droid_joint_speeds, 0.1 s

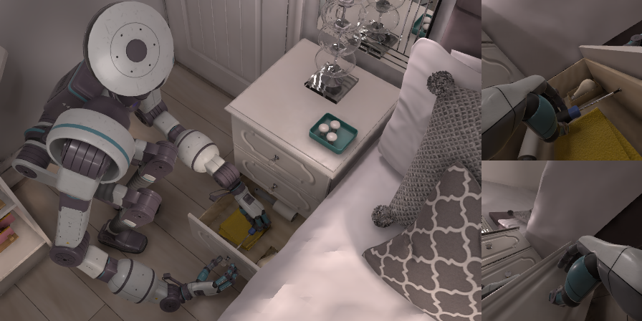R joints 23 14 -4 75 -18 59 96, 513 -176 197, 46 89 0, 82 -42 39, 54, tips 26 16 154, 34 91 155, 9 91 154. L joints 31 17 -27 110 1 -36 9, 591 24 192, 23 -12 -97, -88 40 -26, 25, tips 20 -34 153, 33 -78 155, 9 -80 154. Torso joints 87. Base. Camera 793 -896 2018, -15 55 -82, 97 23 -3

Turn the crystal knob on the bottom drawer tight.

[0.03, 0.04, 0.00, 0.04, 0.01, -0.05, 0.04, 0.69, -0.007, 0.022, -0.008, 0.000, 0.000, 0.000, 0.000, 0.000, 0.000, 0.00, 0.00, 0.00, 0.00, 0.00, 0.00, 0.00, 0.92, 0.000, 0.000, 0.000, 0.000, 0.000, 0.000, 0.000, 0.000, 0.000, 0.000, 0.000, 0.000, 0.00]
